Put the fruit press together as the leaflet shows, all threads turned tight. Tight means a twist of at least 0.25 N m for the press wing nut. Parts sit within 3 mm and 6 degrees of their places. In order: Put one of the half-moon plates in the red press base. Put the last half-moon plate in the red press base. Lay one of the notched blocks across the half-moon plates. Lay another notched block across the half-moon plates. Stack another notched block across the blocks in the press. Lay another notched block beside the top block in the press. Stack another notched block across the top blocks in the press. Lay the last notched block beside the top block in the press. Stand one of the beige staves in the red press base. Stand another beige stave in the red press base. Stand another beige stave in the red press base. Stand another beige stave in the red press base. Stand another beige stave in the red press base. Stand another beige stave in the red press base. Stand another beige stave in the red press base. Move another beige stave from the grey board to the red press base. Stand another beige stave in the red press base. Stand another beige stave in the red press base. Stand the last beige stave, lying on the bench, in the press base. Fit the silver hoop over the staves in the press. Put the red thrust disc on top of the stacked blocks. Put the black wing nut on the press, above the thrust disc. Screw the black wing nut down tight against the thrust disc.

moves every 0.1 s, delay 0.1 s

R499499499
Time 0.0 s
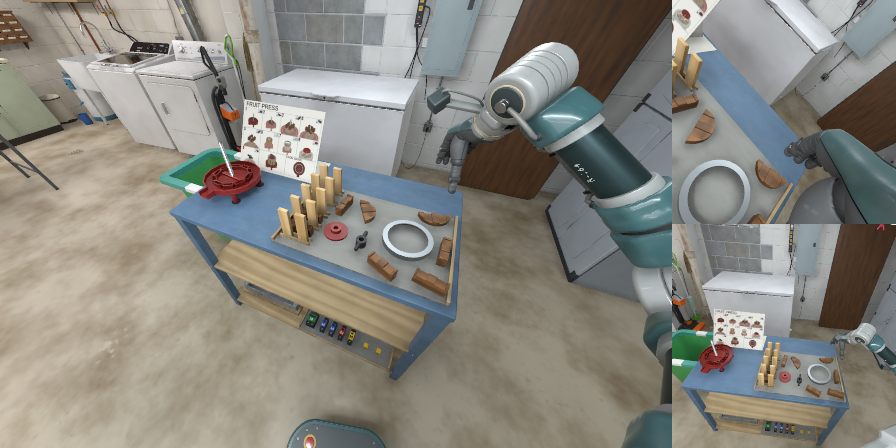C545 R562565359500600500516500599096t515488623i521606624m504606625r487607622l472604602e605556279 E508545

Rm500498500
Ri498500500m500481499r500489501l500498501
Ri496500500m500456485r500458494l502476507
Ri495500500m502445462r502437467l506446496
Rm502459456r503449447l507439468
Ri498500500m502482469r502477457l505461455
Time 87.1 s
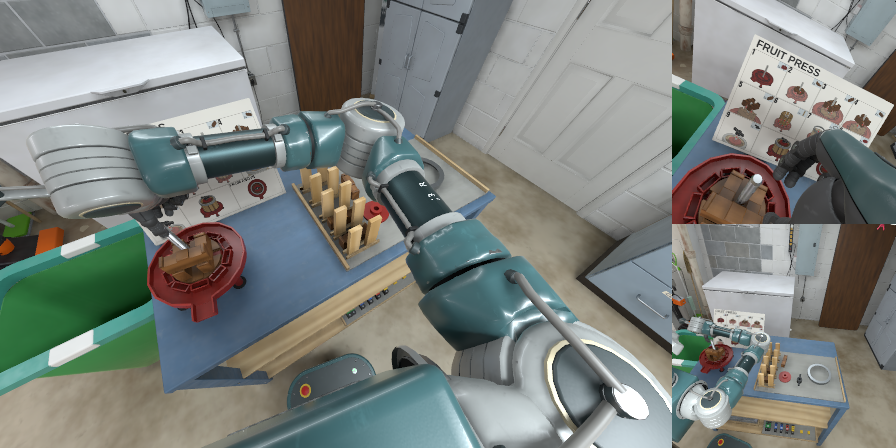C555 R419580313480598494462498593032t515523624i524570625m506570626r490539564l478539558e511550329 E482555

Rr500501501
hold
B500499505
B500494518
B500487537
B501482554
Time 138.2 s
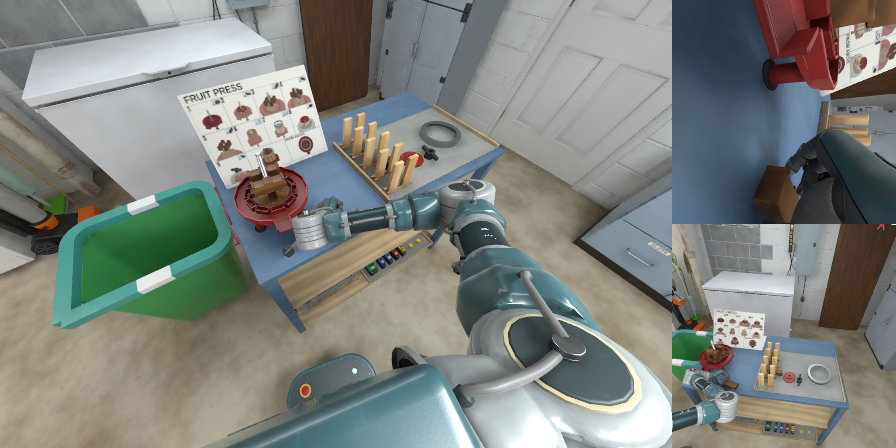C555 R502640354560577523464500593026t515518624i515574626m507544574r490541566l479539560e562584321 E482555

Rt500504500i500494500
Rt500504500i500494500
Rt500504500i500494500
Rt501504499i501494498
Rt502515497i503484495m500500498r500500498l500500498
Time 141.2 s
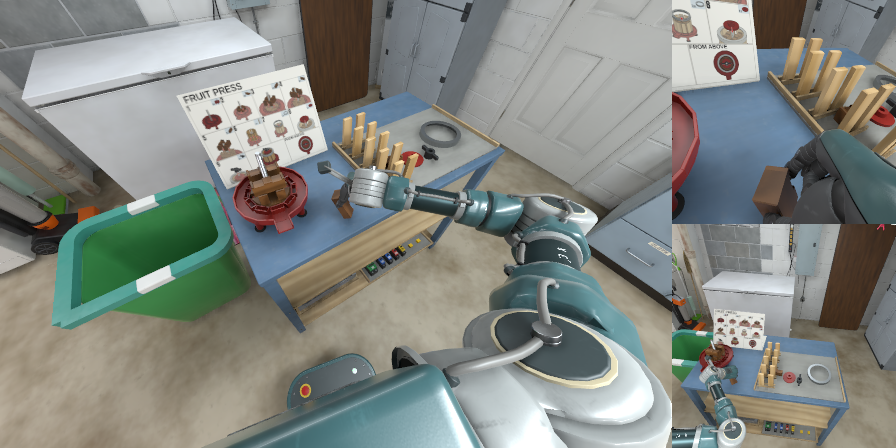C555 R503624364462591515535500594017t515524624i516566625m507545562r490542556l478541551e591579305 E482555

R502501493509517516500e506509488
R504501492511516517500e507511485
R505502490512512517500
R506503490511508516500
R504502492507504510500
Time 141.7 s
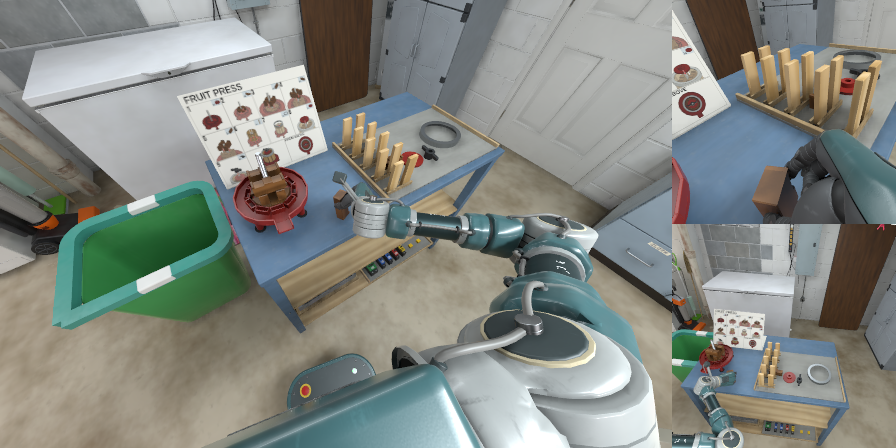C555 R504624363445572542560500580017t515524624i516566625m507545562r490542556l478541551e594585299 E482555

hold
hold
R499500499500500500500
hold
hold
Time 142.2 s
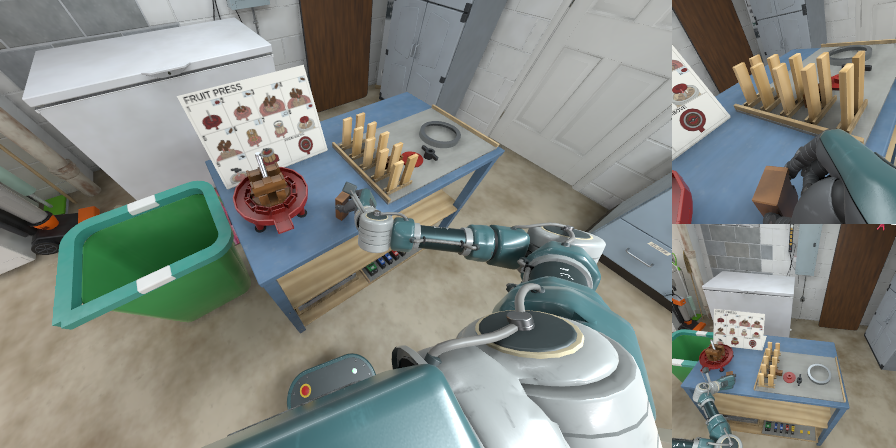C555 R505625361440564548563500578017t515524624i516566625m507545562r490542556l478541551e596586295 E482555

R499503499t504528491r500501500l500501500
R499506499
R499505499
hold
hold
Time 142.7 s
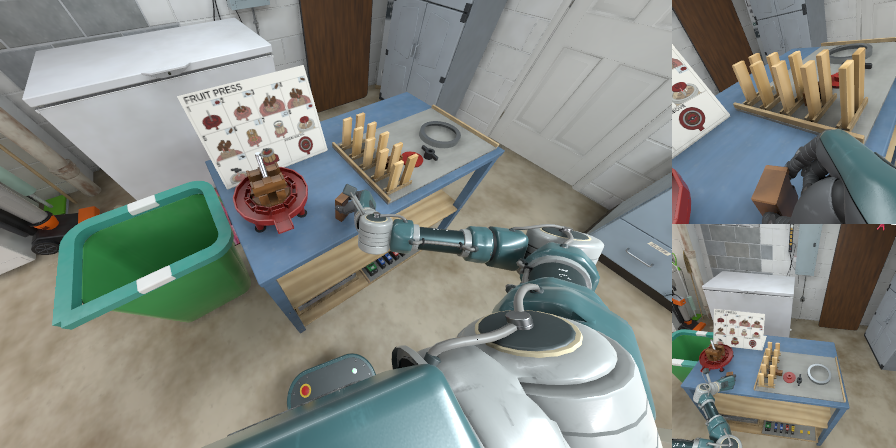C554 R505626361440564548563500578017t516524624i516566625m507545562r490543556l478542551e595587295 E482555

Rt502521494i502479493
Rt501507498i501493498
R499500499t500499500i500501500
R499499499t500499500
R499491499t500499500i500502500
R500482499t500498500i500502500
R500477499t500495500i500506500m500499502r500499501l500499501
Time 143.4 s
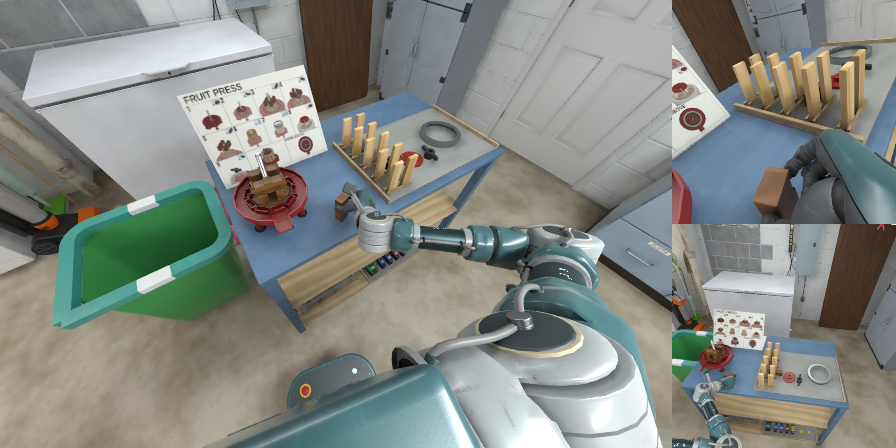C555 R505624361440564548563500578021t516521624i516569626m507545562r490543556l478542551e595587295 E482555

R499478498t500489500i500512500m500499506r500498504l500500503
R499486499t499487500i499516499r500499503l500499504
Rt499493500i499509499m499500506r500499507l501497504
Rt499499500i499503500m499500506r500499505l501498504
Rr500499505l501499504
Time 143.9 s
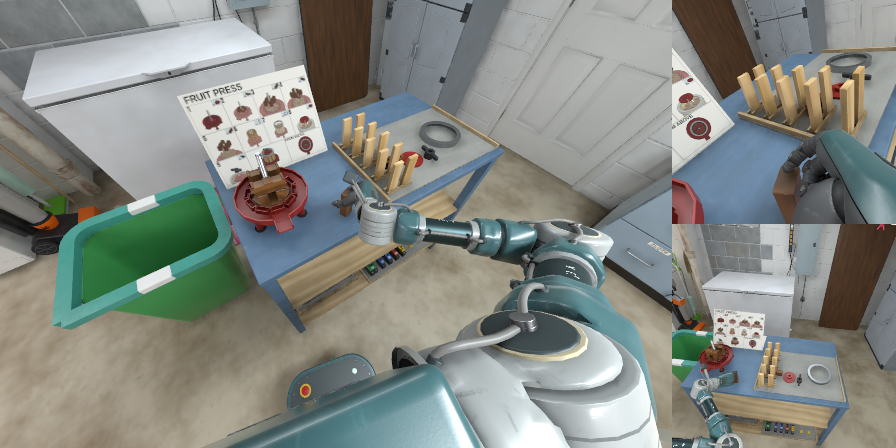C554 R505617361441564548563500578041t515509624i515585625m506544570r490541562l478539556e596584296 E482555

Rm500500503r500500502l501500502
hold
Rt500497501i501503501m500499506r500500501
Rt500490501i504511501m499503524
Rt500483500i505517500m499525544
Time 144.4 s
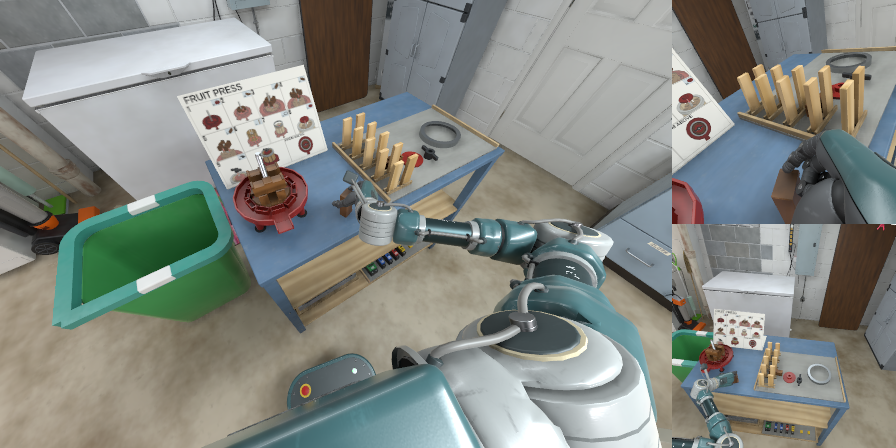C554 R505617361440564548563500578041t515508625i515586626m506543577r490540566l479539559e596584296 E482555

Rt500482498i506515498m500557543l500500501
Ri505511498m501558526
Rm501537507
Rm500526499
Rm498514498
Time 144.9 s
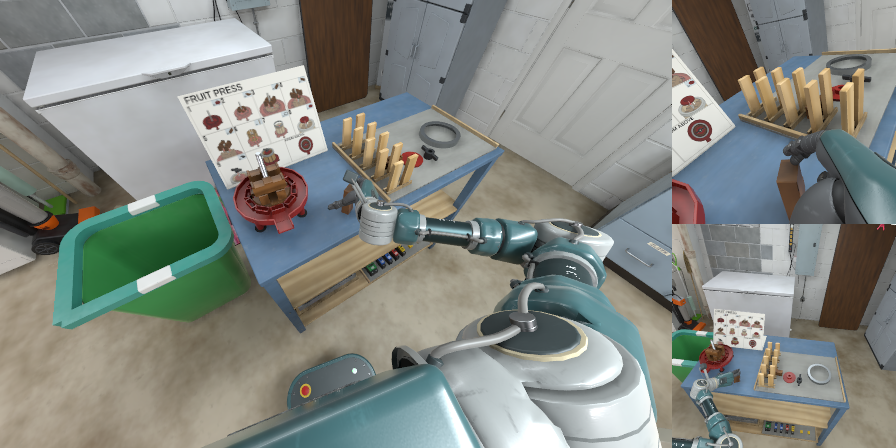C554 R505616362441564549563500578096t515489623i523606624m508603625r490540566l479539559e596584297 E482555

R499502498m497510499
Rm497502500
Rm497498501
R499496499500497500500m498495501
R500489500499491500500t500502501i500498501m498492502
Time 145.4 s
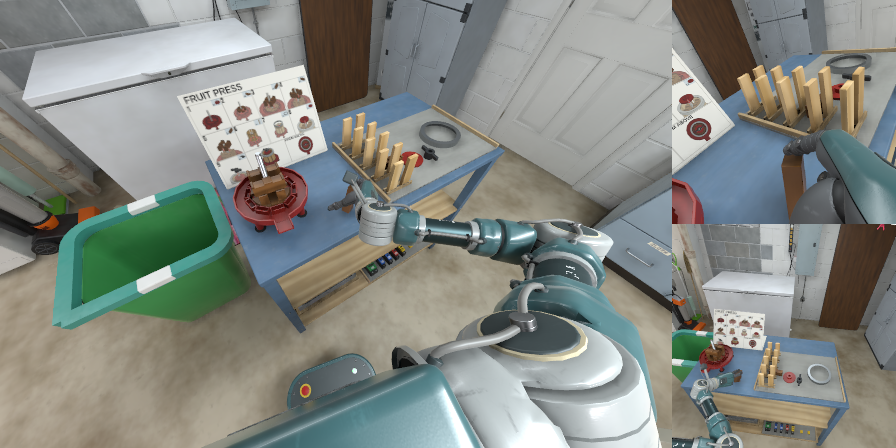C554 R505617361441564548563500578096t515488623i523606624m507616623r490540566l479539559e596584296 E482555

R501487502499483499500t500511501i500491501m499486501
R501489503499475498500t500516501i500485501m501483501
R501494504499470497500
R501496504499468497500t500511500i501489500m501488501
R500496504500470498500t500512500i501488500m500488500
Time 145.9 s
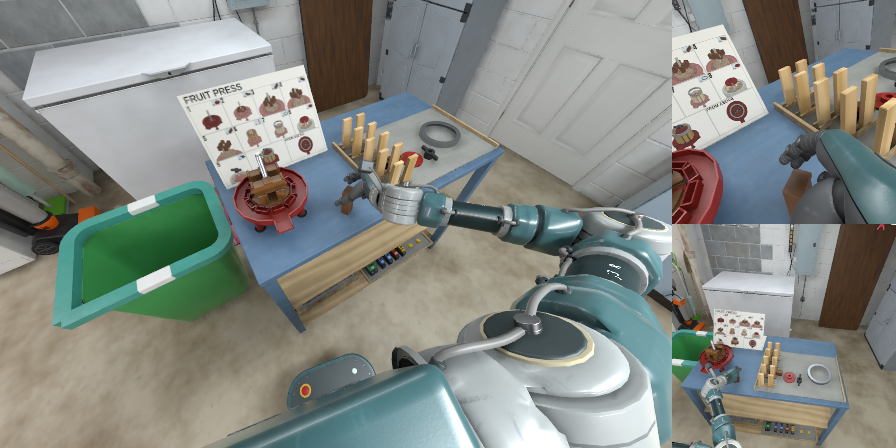C554 R505613362430568522530500596074t515504624i523591625m506596625r490540566l479539559e604572293 E482555

R500496503500475499500t500508500i500488500m500488500e505476501
R500497502500479499500t500506500i500495500m500488500
R500498502500480499500t500503500i500495500m500495500
R500499502500481498500t500503500m500495500
R499498503501483498500t500503500m500496500
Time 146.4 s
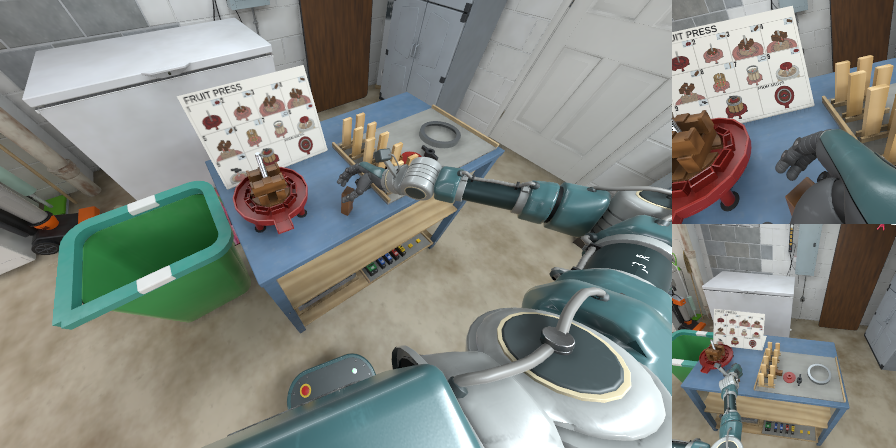C555 R505612363429569491488501599049t515515624i524578626m506580625r490540566l479539559e606562293 E482555

R498498501501483499500t501505499i500497499m500496499r500500499
R497499501501480499500t500501500i499500500m500498500r500501500e492509509
R497498502501475498500i500501500r500501500e487520512
R496499502501471498500r500500501
R496499501502469499500r500499500
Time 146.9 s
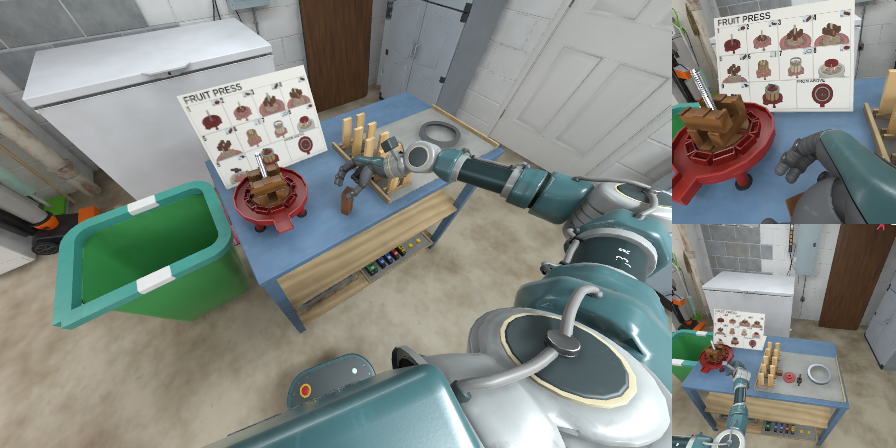C555 R505612364439572468454500589044t515517624i524576625m506576625r490541566l479539560e603564298 E482555

R496500501502471499500
R497503501502476499500
R498505500501482499500
hold
hold
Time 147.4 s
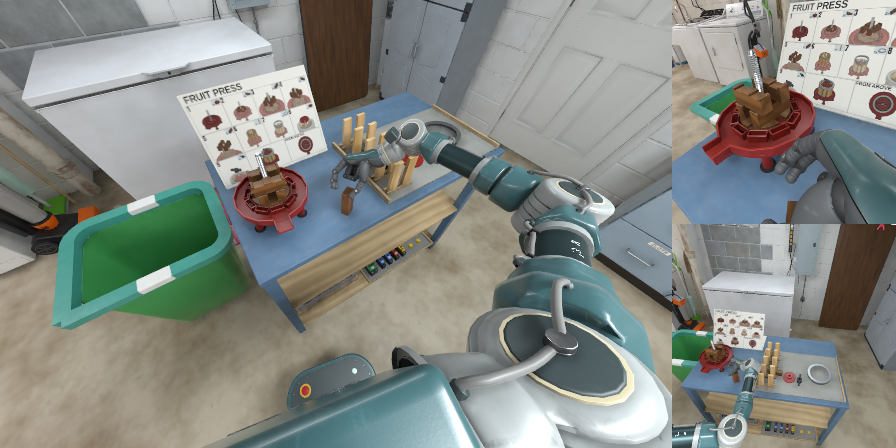C555 R505614364458574447422500562044t515517624i524577625m506576625r490540566l479539560e592572307 E482555

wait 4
R499500499
hold
R499500499
hold
hold
R504496505502495498500
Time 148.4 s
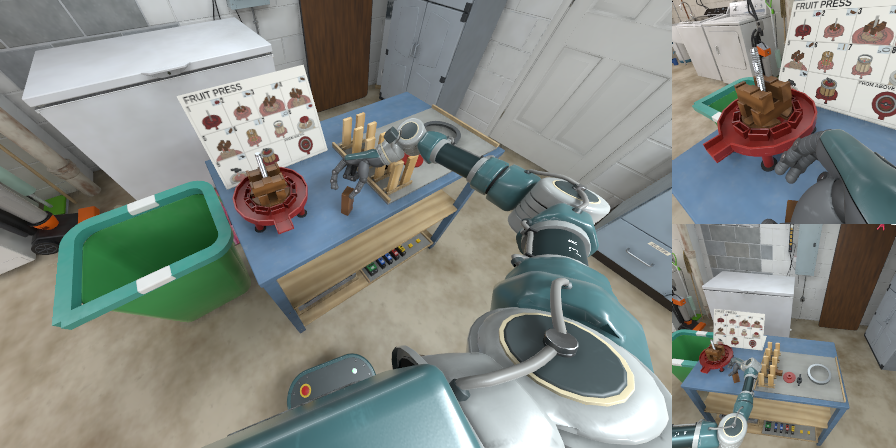C555 R505614364458574447422500562044t515517624i524577625m506576625r490540566l479539560e591573308 E482555

R508493511504490497500
R508498515505488497500
R507506512504490498500
R504507506502494499500
hold
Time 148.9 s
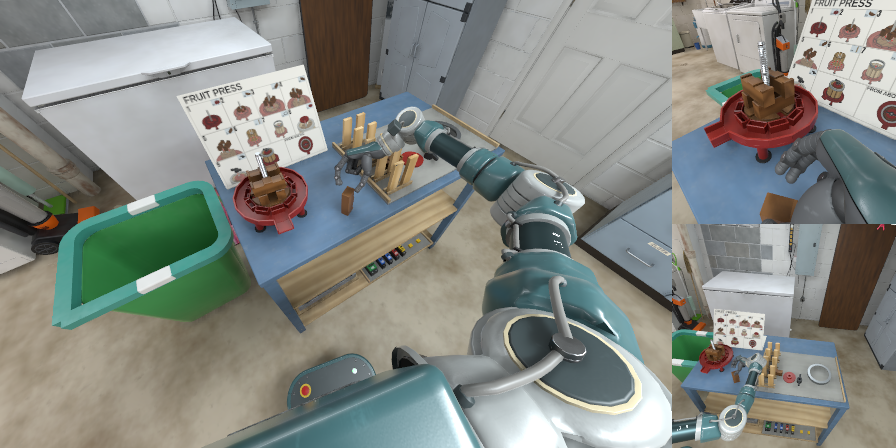C555 R509615370469578446413500550044t515517624i524577625m506576625r490540566l479539560e585573313 E482555

hold
hold
R499511499497498502500
R498522499495497505500
R498527498495498504500
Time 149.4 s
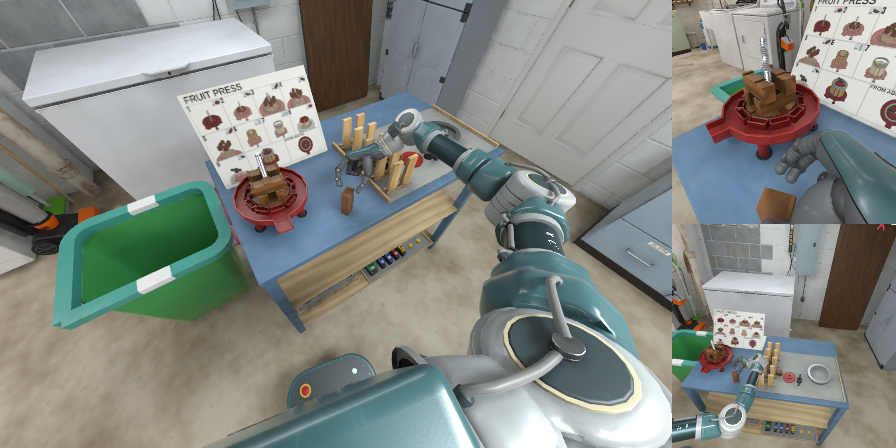C555 R509618370469576444412499548044t515517624i524577625m506576625r490540566l479539560e583574314 E482555

R499522498498499502500
R499512498
hold
hold
R500499499t500503500i500497500m500497500
Rt500505500i500495500m500495500
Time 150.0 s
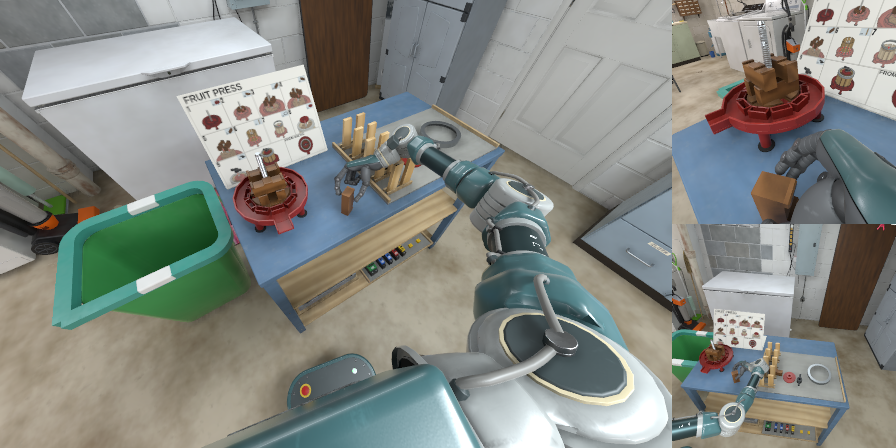C555 R509625370467574441411498546044t515517624i524577625m506576625r490540566l479539560e578579315 E482555

Rt500505500i500495500m500495500
Rt500505500i500495500m500495500
Rt500504500i500495500m500495500
Rt500504500i500495500m500495500
Rt500504500i500495500m500495500
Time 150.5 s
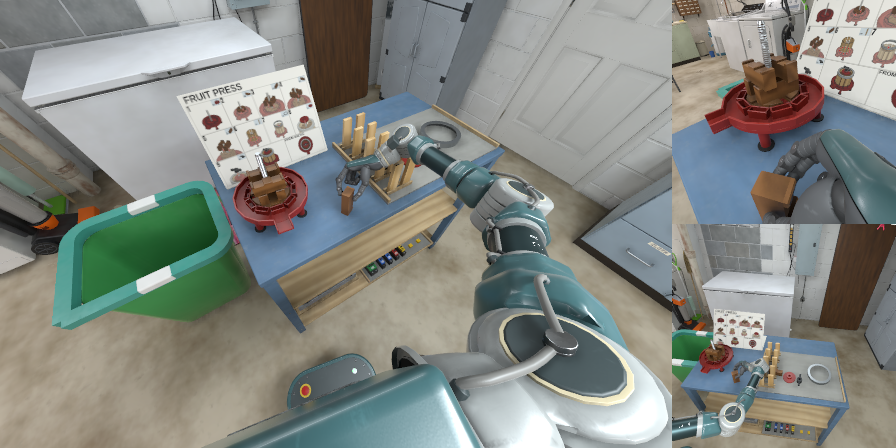C555 R509625370467574441411498546029t515524624i524569625m506568625r490540566l479539560e578579315 E482555

Rt500504500i500495500m500495500
Rt500505500i500495500m500495500
Rt500501500i500499500m500499500
Rt501515496i499494498m500494497r500501499l500500499
Rt503528490i498488496m499488494r500500497l501500497
Rt504537484i497483493m499483491
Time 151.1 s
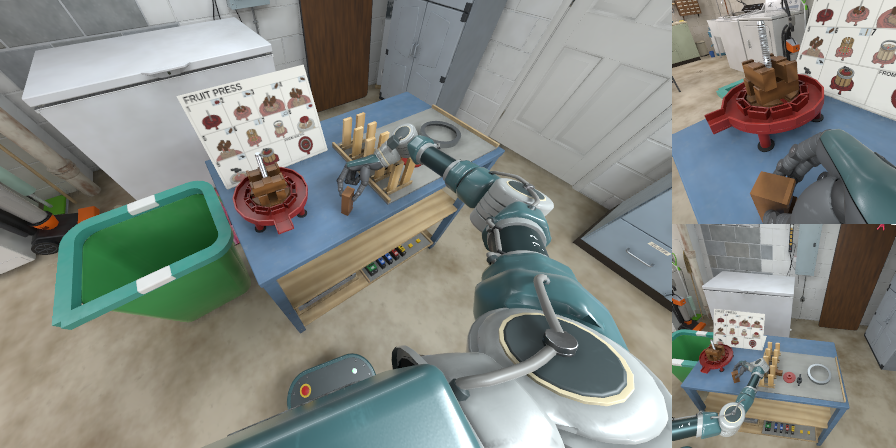C555 R509625370467574441411498546022t515526625i524564626m506564626r490540566l479539559e578579315 E482555

Rt504535485r500500497l501501497
Rt504535485i497481493m499481491r500500497l501500497
Rr500500497
Rr500500497l500500498
hold
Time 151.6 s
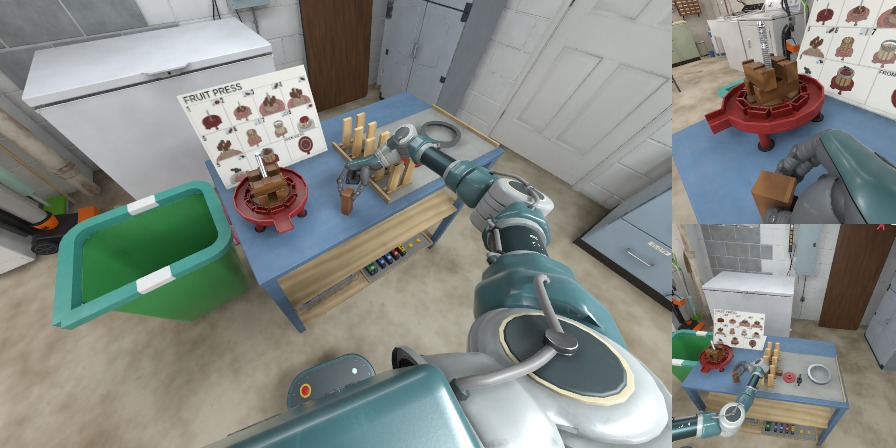C555 R509625370467574441411498546020t515529624i523564625m506563625r490540561l480539554e578579315 E482555

Rr500501497l500501498
R499499498
R499498498
Rm499482492r499501499l500501499
hold
R500499498
Rr500501499l500501499
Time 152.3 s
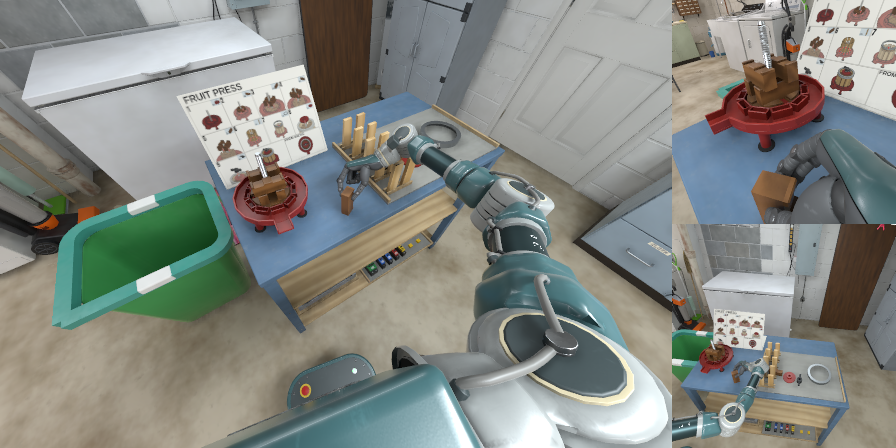C555 R509625370467574441411498546020t515528624i523564625m505563625r490541557l479541552e579579315 E482555

R498492498501499499500
R494480499504497498500
R486472499510494495500
R476474498519489491500
R468477497525485490500
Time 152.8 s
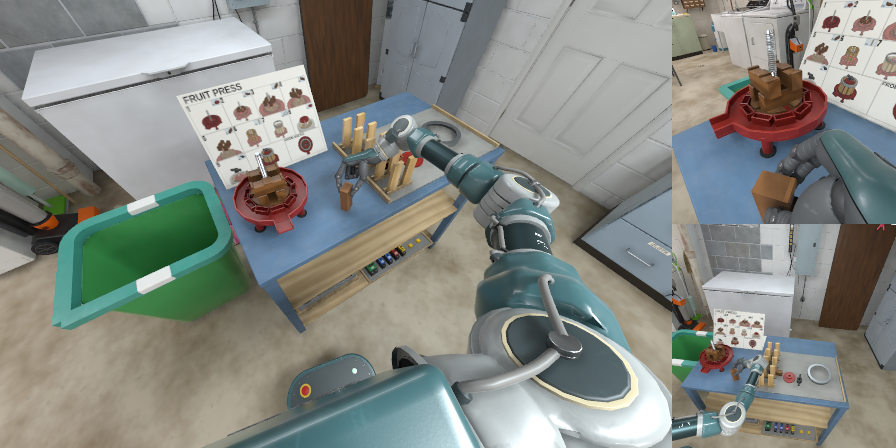C555 R508620370470576443410498544020t515528624i523564625m505563625r490542556l478542551e579576316 E482555

R465478497528483490500t503535484r500501499
R466479496528483492500
R467479496529483494500e491485509
R468481495530483495500
R468480495530483497500
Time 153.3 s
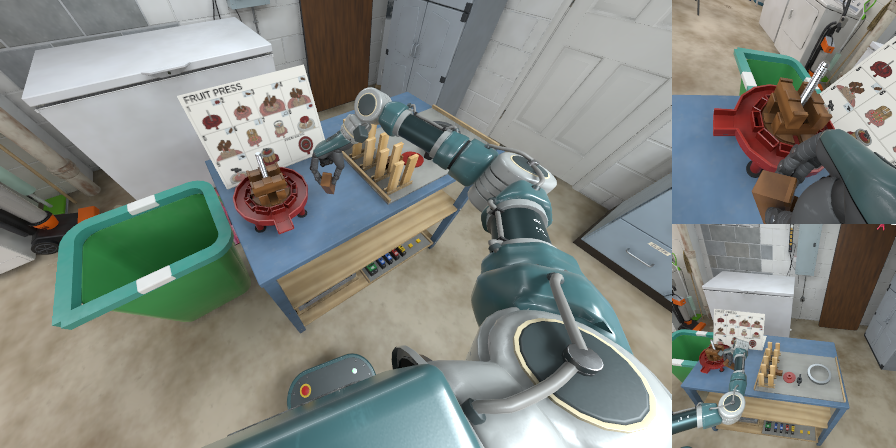C555 R491609370497599483401500515020t515529624i523564625m505563625r490543556l478542551e575568321 E482555

R468481495530483499500
R469482496530483501500
R470483496530484503500
R470483496529484505500
R471484496529483506500
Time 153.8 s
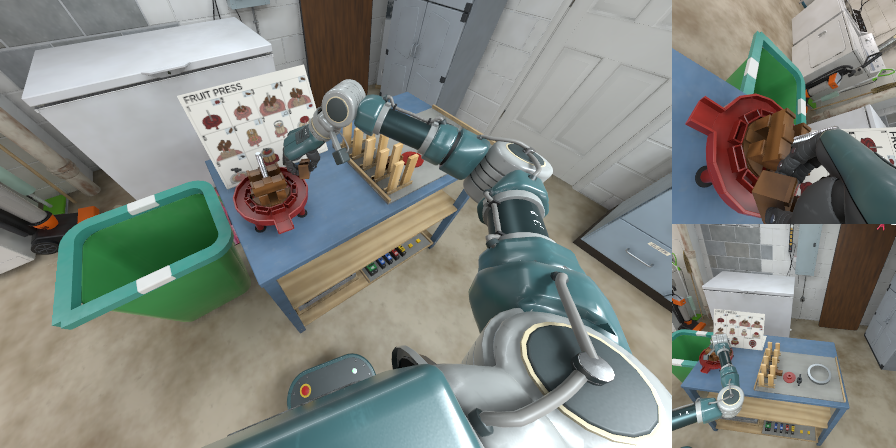C555 R476600371497593536401502486020t515529624i523564625m505563625r490543556l478542551e572565323 E482555

R471486497528483507500t502535485e500505499
R476495497524486507500e500508498
R483508497517490506500e502512496
R490514497509494504500
R496509498504497502500
